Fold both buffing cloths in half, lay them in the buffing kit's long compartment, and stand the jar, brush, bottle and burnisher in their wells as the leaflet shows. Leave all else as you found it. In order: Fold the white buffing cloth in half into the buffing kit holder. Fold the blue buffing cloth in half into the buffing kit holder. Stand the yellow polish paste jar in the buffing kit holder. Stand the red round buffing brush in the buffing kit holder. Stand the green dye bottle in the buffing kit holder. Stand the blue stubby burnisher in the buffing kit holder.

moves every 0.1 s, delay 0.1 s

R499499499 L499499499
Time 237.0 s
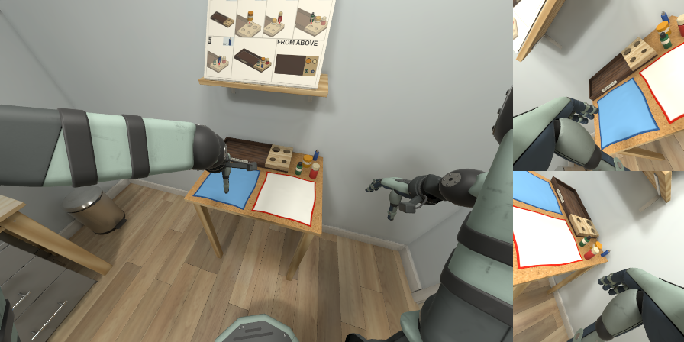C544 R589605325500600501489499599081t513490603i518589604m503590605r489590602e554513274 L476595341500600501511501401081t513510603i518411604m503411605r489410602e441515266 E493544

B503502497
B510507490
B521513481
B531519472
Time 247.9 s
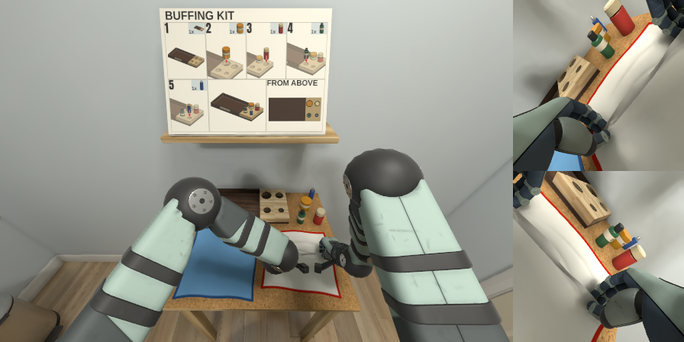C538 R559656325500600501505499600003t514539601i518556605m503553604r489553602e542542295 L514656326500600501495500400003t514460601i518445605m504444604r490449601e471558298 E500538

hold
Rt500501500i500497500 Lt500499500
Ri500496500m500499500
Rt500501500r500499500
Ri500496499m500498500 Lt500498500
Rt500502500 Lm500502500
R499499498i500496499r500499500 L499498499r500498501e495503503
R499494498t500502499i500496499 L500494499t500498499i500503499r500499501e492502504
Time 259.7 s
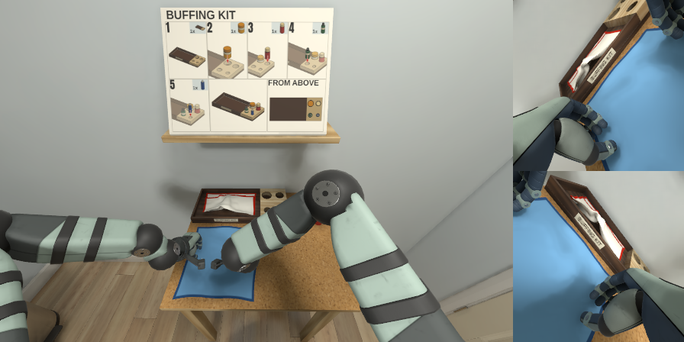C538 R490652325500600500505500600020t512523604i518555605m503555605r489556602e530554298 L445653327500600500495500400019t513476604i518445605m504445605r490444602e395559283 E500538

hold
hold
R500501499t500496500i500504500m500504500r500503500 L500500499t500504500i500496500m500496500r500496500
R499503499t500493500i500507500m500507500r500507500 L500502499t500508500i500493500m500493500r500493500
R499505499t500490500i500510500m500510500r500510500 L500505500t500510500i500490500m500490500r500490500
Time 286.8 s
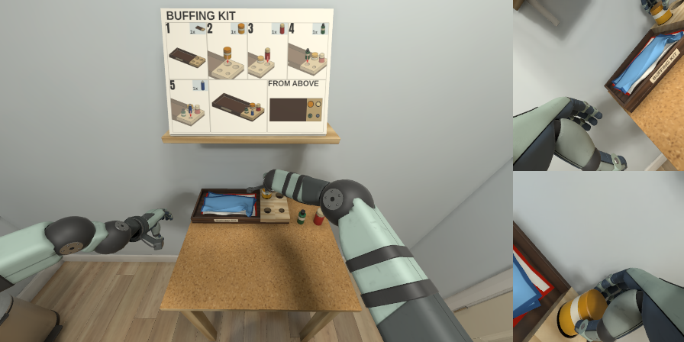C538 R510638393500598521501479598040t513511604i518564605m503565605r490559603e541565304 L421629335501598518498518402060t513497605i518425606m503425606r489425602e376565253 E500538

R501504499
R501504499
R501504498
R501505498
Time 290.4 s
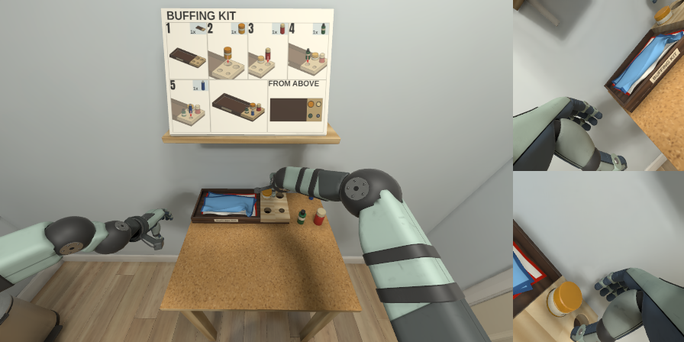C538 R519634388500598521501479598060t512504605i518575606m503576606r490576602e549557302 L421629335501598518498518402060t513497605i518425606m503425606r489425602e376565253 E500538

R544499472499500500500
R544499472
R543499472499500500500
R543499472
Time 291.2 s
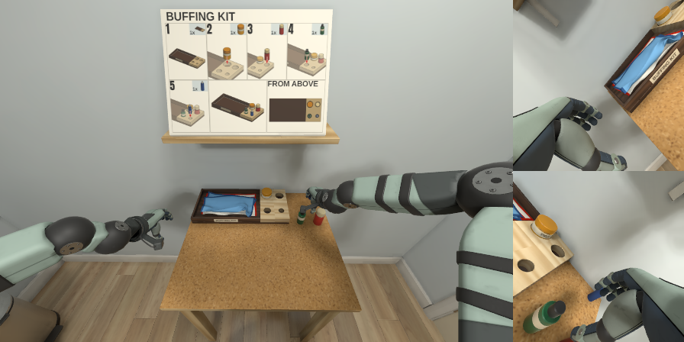C538 R555634365500598519502481598060t512504605i518575606m503576606r490576602e582544289 L421629335501598518498518402060t513497605i518425606m503425606r489425602e375566253 E500538

R523499485499500500500
R514500491
R507500495
hold
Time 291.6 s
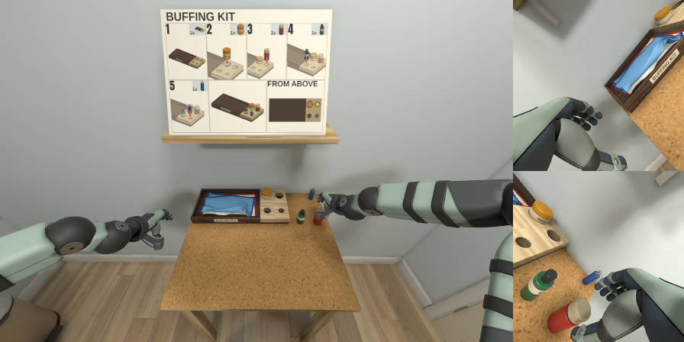C538 R564634359500598518502482598060t512504605i518575606m503576606r490576602e591543282 L421629335501598518498518402060t513497605i518425606m503425606r489425602e375566253 E500538

hold
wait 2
R500507501m500499500r500498500
R500516503t500504500i500496500m500495500r500494500
R500521504500499500500
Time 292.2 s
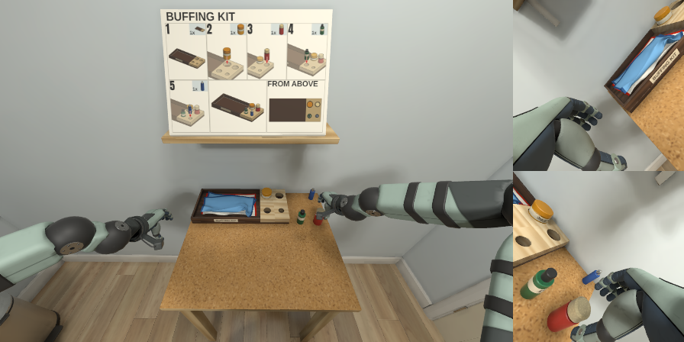C538 R564635360500598518502482598060t512504605i518575606m503575606r490575602e591543283 L421629335501598518498518402060t513497605i518425606m503425606r489425602e375566253 E500538

R499522504t500504500m500495500r500495500
R500520503500500500500t500504500i500496500m500495500r500495500
R500516501t500504500i500496500m500495500r500495500
R500509500t500504500i500496500m500495500r500495500
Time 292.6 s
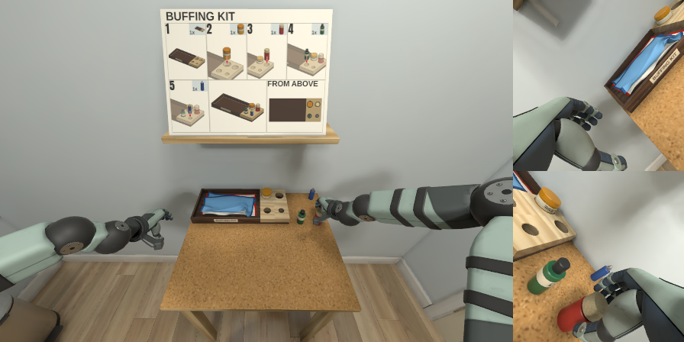C538 R564645362500599517501483598048t513509605i518570606m503568606r490568602e590550288 L421629335501598518498518402060t513497605i518425606m503425606r489425602e375566253 E500538

Rt500504500i500496500m500494500r500495500
Rt500504500i500495500m500494500r500495500
Rt500504500i500495500m500494500r500495500
Rt500504500i500494500m500494500r500496500
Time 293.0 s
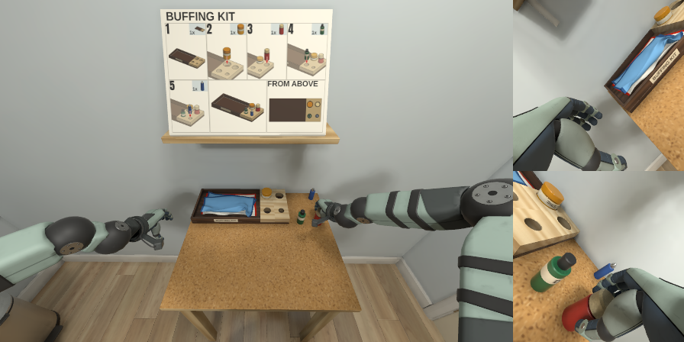C538 R564646362500598517501483598039t513513605i518566606m503562606r490562602e590551289 L421629335501598518498518402060t513497605i518425606m503425606r489425602e375566253 E500538

Rt500505500i500494500m500499500r500496500
Rt500500499i500494500r500496500
Rt500499500i500494500m500500499r500496500
Rt500506499i500497499m500496499r500496500
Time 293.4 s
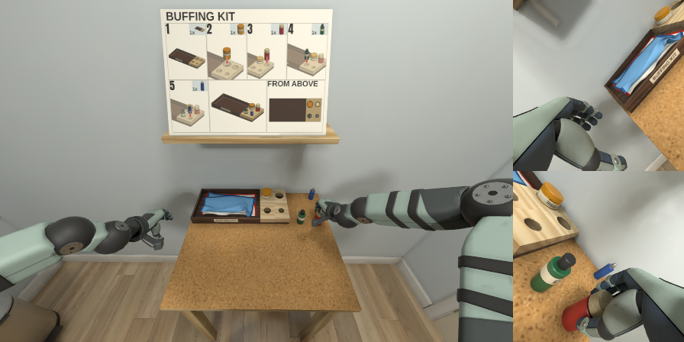C538 R564646362500598517501483598034t513514605i518559606m503561606r490557602e590551289 L421629335501598518498518402060t513497605i518425606m503425606r489425602e375566253 E500538

Rt501515497i499495498m500494498
Rt501517497i499495498
hold
Ri500493498m501494498r500499500
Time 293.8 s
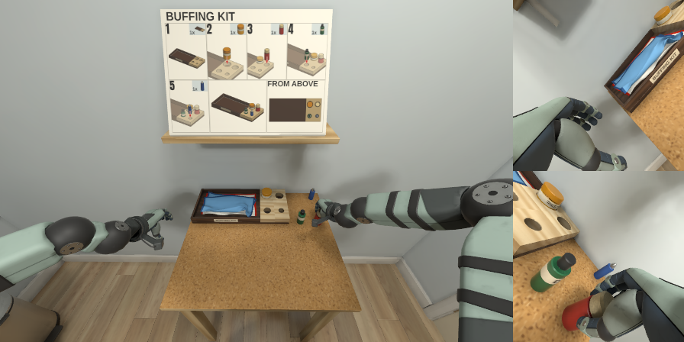C538 R564646362500598517501483598030t513516604i517558605m503560605r490554602e590551289 L421629335501598518498518402060t513497605i518425606m503425606r489425602e375566253 E500538

hold
Rt500515497r500498500
R500499500
Rt500516497
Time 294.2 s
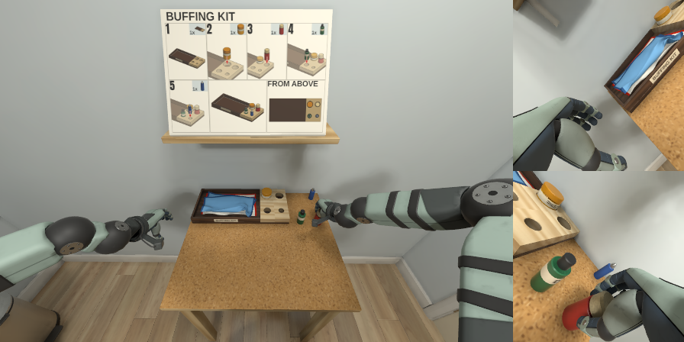C538 R564646362500598517501483598030t513516604i518557605m504560605r490553602e590551289 L421629335501598518498518402060t513497605i518425606m503425606r489425602e375566253 E500538

Rm500493498r500498499
Rt501517496i499493498
Ri499492498
R498494501t501518496
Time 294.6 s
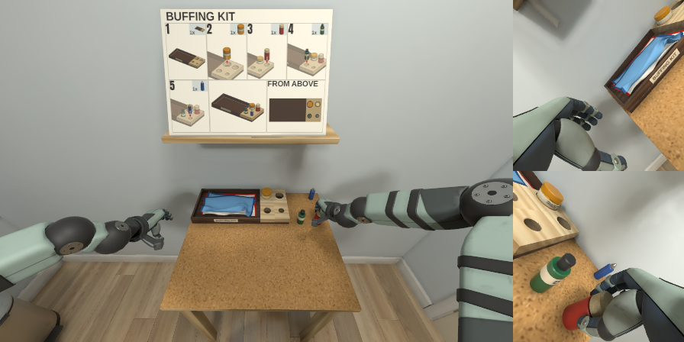C538 R564646362500598517501483598030t513516604i518557605m503560605r489552602e589551289 L421629335501598518498518402060t513497605i518425606m503425606r489425602e375566253 E500538

R493486505t500518496
R485478511
R476472518i500491498m500492498
R468473525
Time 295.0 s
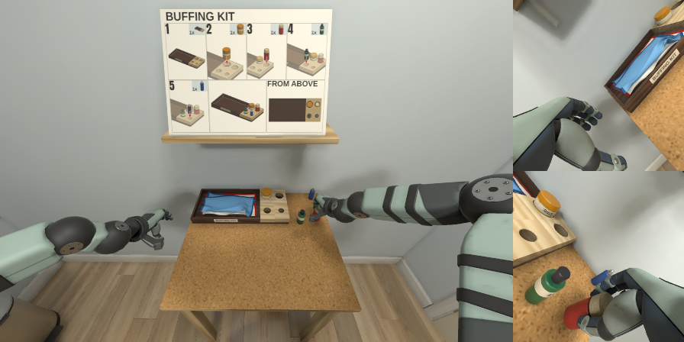C538 R560641365500598517501483598029t513517604i517557605m503560605r489552602e586548289 L420629335501598518498518402060t513497605i518425606m503425606r489425602e375566253 E500538

R462480530
R460491531
R458496533
R459499532
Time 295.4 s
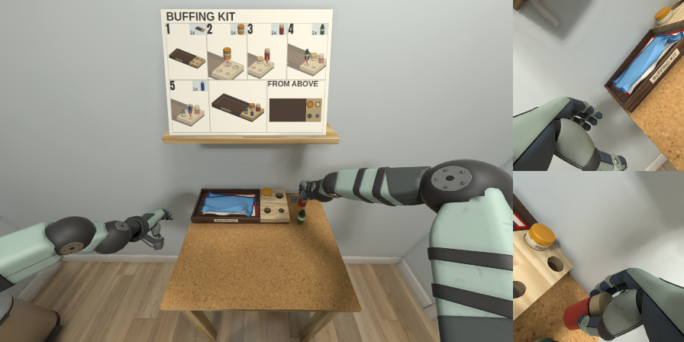C538 R543633379500599517501483599029t513517604i518556605m503559606r489552602e568549297 L421629335501598518498518402060t513497605i518425606m503425606r489425602e375566253 E500538

R461501530
R468503524t499519495
R479507516500501500500
R490506508
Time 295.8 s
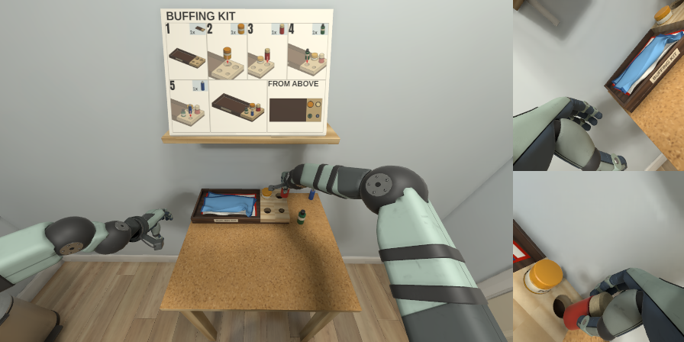C538 R529634390500599517501483599029t513517604i518556605m503559606r489552602e556556302 L421629335501598518498518402060t513497605i518425606m503425606r489425602e376566253 E500538

hold
R501500499t499512498i499495499m501493498
hold
hold
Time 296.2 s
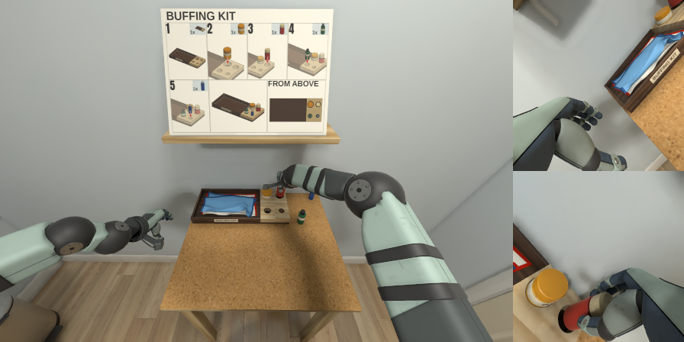C538 R525636393500599517502483599029t513517604i518557605m503560606r489553602e552559303 L421629335501598518498518402060t513497605i518425606m503425606r489425602e375566253 E500538

R501499499t499513497
hold
R502499499
hold
R502499499
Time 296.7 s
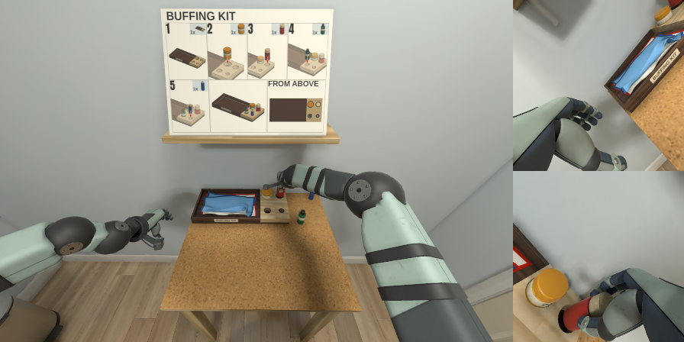C538 R526636393500599517502483599029t513516604i518557605m503559606r489552602e552559303 L421629335501598518498518402060t513497605i518425606m503425606r489425602e375566253 E500538

hold
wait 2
R500501499
R499502499
R499502499
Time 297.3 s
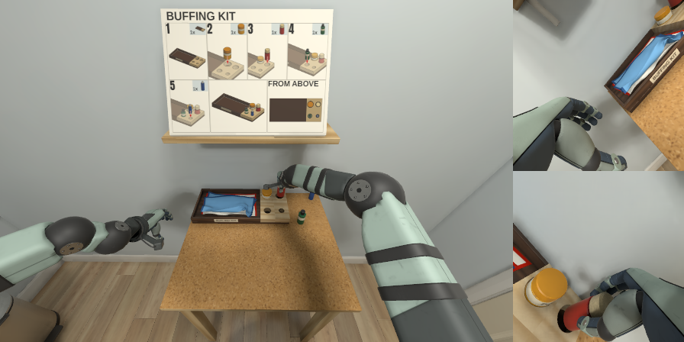C538 R526636393500599517502483599029t513516604i518557605m503559606r489552602e552560303 L421629335501598518498518402060t513497605i518425606m503425606r489425602e375566253 E500538

R499502499
R500502499
R501503498
R501503498
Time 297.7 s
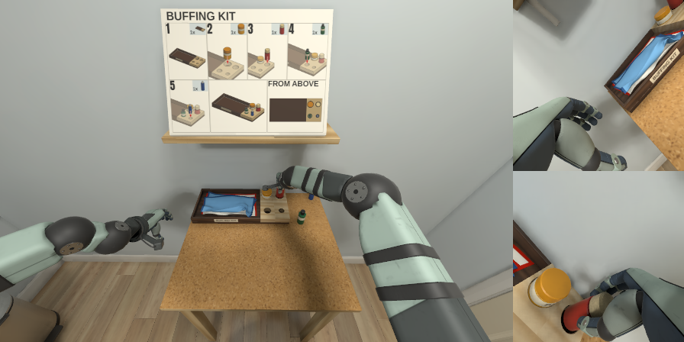C538 R525637393500599517502483599029t513516604i518557605m503559606r489552602e551561304 L421629335501598518498518402060t513497605i518425606m503425606r489425602e375566253 E500538

R501504499
R501506499
R501499499t498515497r501499500
Rt499517497
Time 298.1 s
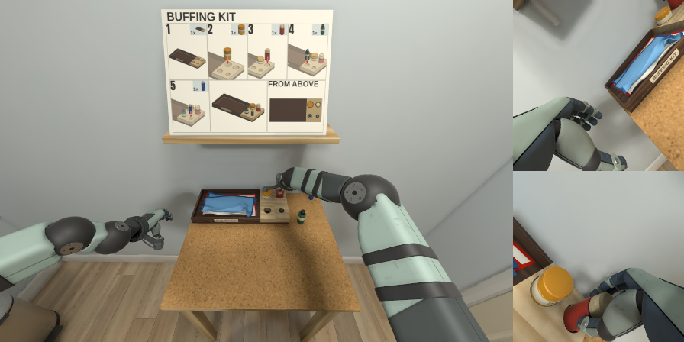C538 R525639393500599517502483599030t513516604i518556605m503559606r489552602e551562304 L421629335501598518498518402060t513497605i518425606m503425606r489425602e376566253 E500538

Rm500493497
Rr500497499
hold
hold
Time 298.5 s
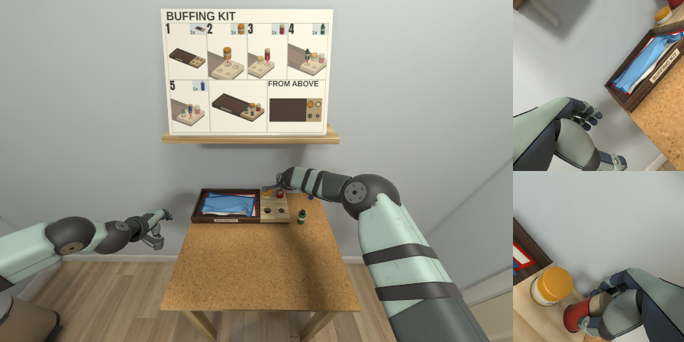C538 R525638393500599517502483599029t512516605i518557605m503559605r489553602e551561304 L421629335501598518498518402060t513497605i518425606m503425606r489425602e375566253 E500538

Rt499514497
R502501500i500496499m501493498
R502503500
R501505500t499515497
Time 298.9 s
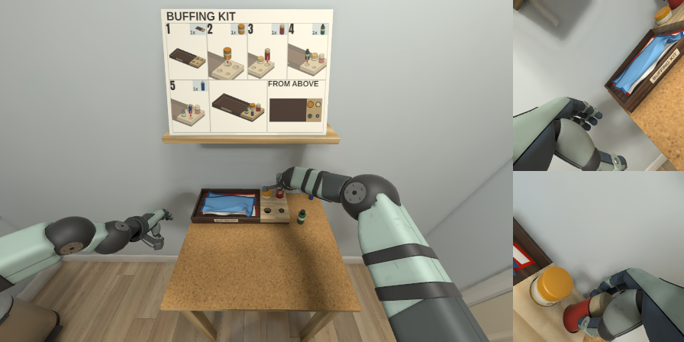C538 R525639393500599517502483599030t512516605i518556605m503559605r489552602e551562304 L421629335501598518498518402060t513497605i518425606m503425606r489425602e376566253 E500538

R501506500t499517496i500494498m501492497
R501506500t500519495
R501505500t500520495r501497499
R501505500
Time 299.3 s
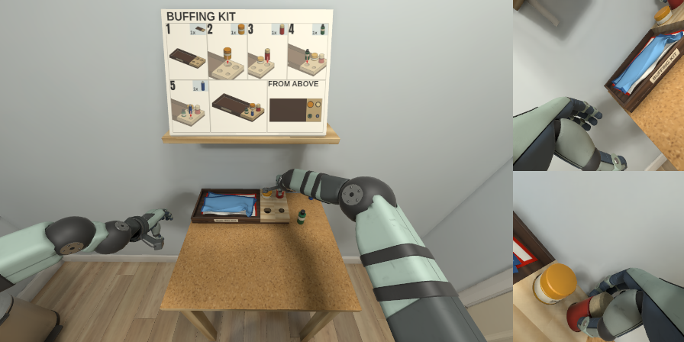C538 R525641393500599516502484599029t512516604i518556605m504559605r489552602e551563305 L421629335501598518498518402060t513497605i518425606m503425606r489425602e376566253 E500538

R501506500t500519496i499494499m500492497
R501506500
R501505500
R501504500
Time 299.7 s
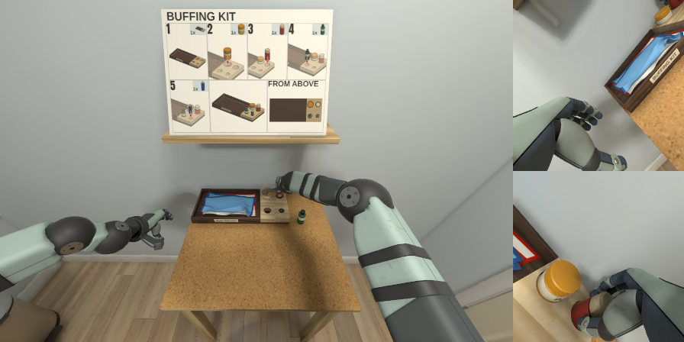C538 R525643393500599517502483599029t512516604i518556605m503559605r489552602e550565305 L421629335501598518498518402060t513497605i518425606m503425606r489425602e376566253 E500538

R501499499
hold
hold
hold
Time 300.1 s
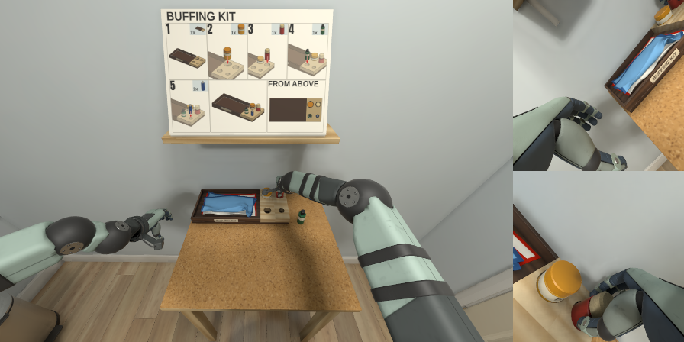C538 R525643393500599516502484599029t512516604i518556605m503559605r489552602e550565305 L421629335501598518498518402060t513497605i518425606m503425606r489425602e376566253 E500538

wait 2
Rt500513498i500496499m500495499r500498499
Rt500503500i500499500m500499500r500499500
Rt500499500i500501500m500501500r500501500
hold
Ri500501500m500501500r500502500
Rt500499500i500501500m500501500
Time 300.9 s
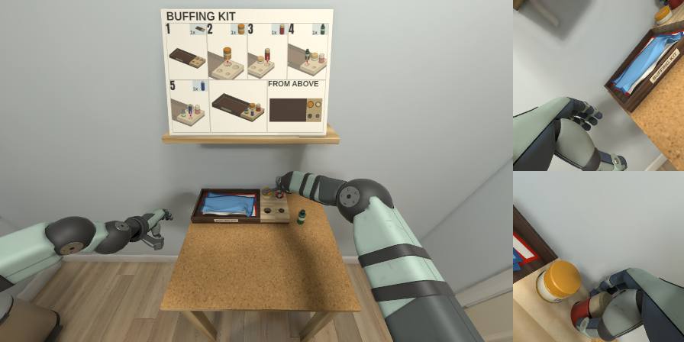C538 R525643393500599517502483599033t513514605i518557605m503560606r489553602e550565305 L421629335501598518498518402060t513497605i518425606m503425606r489425602e375566253 E500538

Rt500497500i500504500m500504500r500504500
Rt500493500i500511500m500507500r500510500
Rt500493500i500512500m500509500r500514500
Rt500496500r500512500
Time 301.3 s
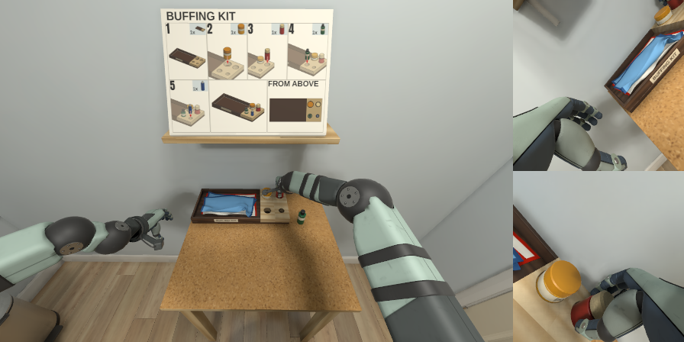C538 R525643393500599517502483599043t512510605i518565606m503566606r489561602e550565305 L421629335501598518498518402060t513497605i518425606m503425606r489425602e375566253 E500538

Rt500499500r500508500
hold
R502497499t500501500i499500500
R504489498
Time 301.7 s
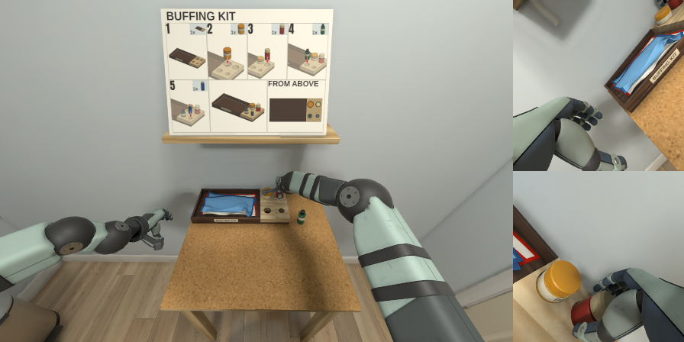C538 R525643393500599517502483599051t512507605i518571605m503571606r489571602e550564305 L421629335501598518498518402060t513497605i518425606m503425606r489425602e375566253 E500538

R510483495
R521482489
R533486483499499500500
R540492476
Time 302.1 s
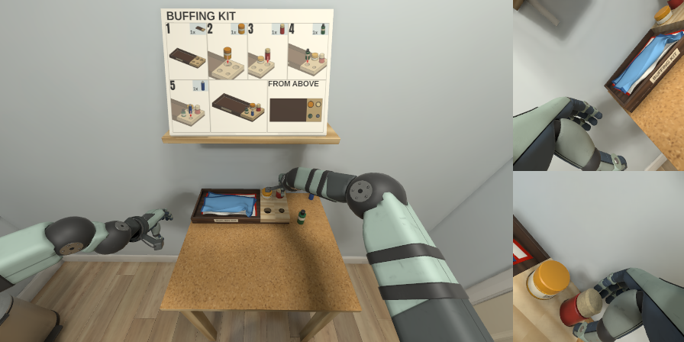C538 R529638391501599517502483599050t512508605i517570605m503571606r489571602e555559303 L421629335501598518498518402060t513497605i518425606m503425606r489425602e376566253 E500538

R537497470
R528497462499500500500
R518496456
R509496456499500500500
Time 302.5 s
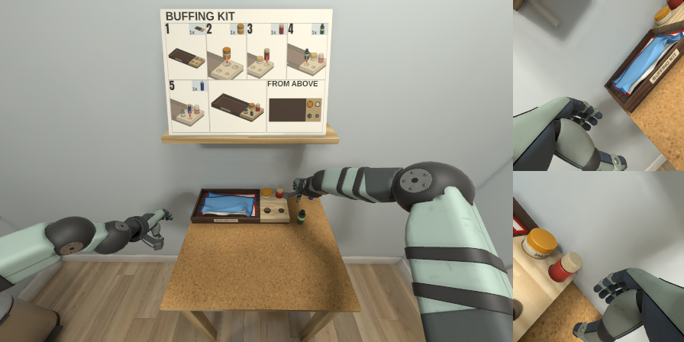C538 R543636379500599516501484599050t512508605i517570605m503571606r489571602e569549297 L421629335501598518498518402060t513497605i518425606m503425606r489425602e375566253 E500538

R503496461
R501497471
R501499481499500500500
R501499490e505500498
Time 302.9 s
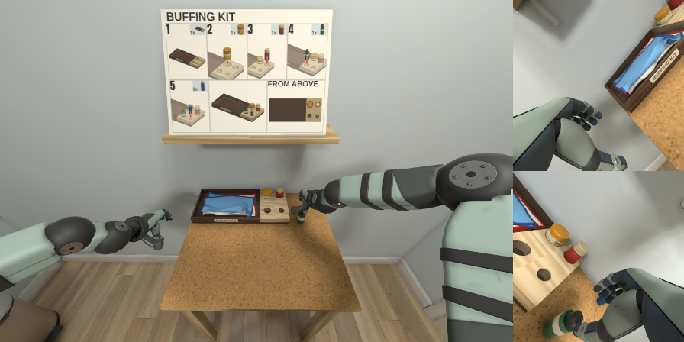C538 R546634363500599515501485599050t512508605i517570605m503571606r489571602e575541291 L421629335501598518498518402060t513497605i518425606m503425606r489425602e375566253 E500538

hold
hold
R500500500
R500502500t500502500i500498500m500497500r500497500
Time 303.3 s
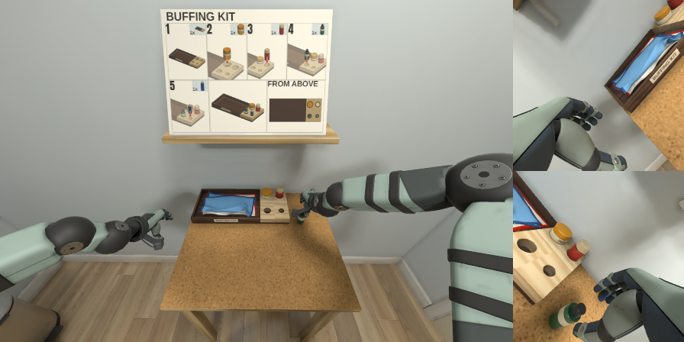C538 R546634361500599514501486599050t512508605i517570605m503571606r489571602e577541290 L421629335501598518498518402060t513497605i518425606m503425606r489425602e375566253 E500538

R500509500t500505500i500495500m500495500r500495500
R500517501m500495500r500495500
R500522502t500504500i500495500m500495500r500495500
R500523502t500504500i500495500m500494500r500495500
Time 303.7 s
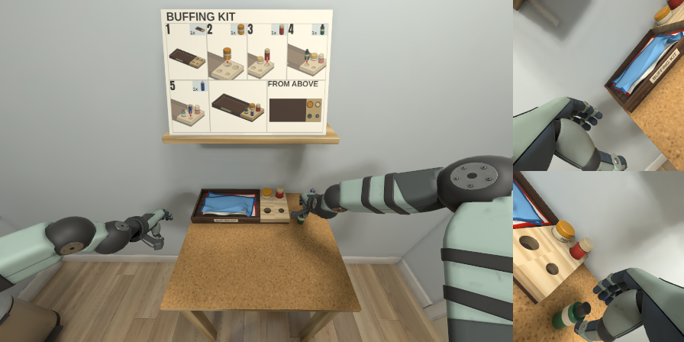C538 R546638362500599514501486599043t512512605i517566605m503567606r489567602e576544292 L421629335501598518498518402060t513497605i518425606m503425606r489425602e375566253 E500538

R500521501500500501500t500504500i500495500m500494500r500495500
R500516500t500504500i500495500m500494500r500495500
R500508500500500500500t500504500i500495500m500494500r500495500
Rt500505500i500495500m500494500r500495500
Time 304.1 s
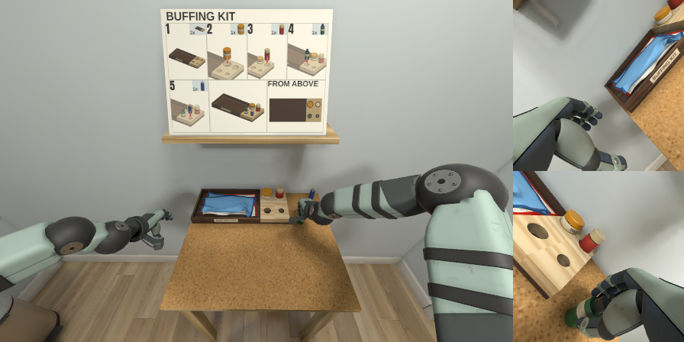C538 R545648362500599514501486599031t513516605i517560605m503559606r489560602e575550296 L421629335501598518498518402060t513497605i518425606m503425606r489425602e375566253 E500538

Rt500505500i500494500m500494500r500495500
R501499498t500500499i500494500m500499500r500495500
Ri500494500m500500499r500495500
Rt500508498i500498499m500496498r500494500
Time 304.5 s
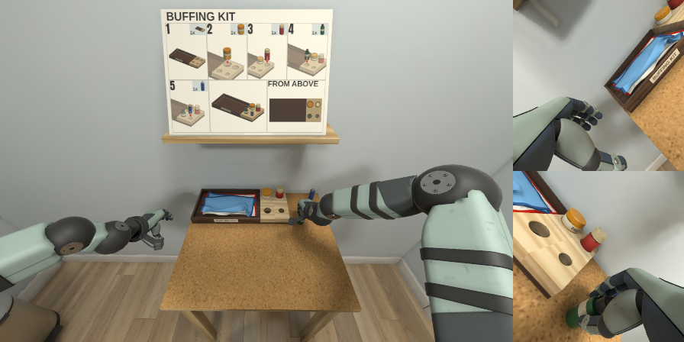C538 R545648362500599514501486599026t513517605i517554606m503556606r489554602e575550296 L421629335501598518498518402060t513497605i518425606m503425606r489425602e375566253 E500538

Rt501516497i500496498m500494498
Rt501518497i500495498
Rt501515497i500494498m501494498
Ri500493498m501493498
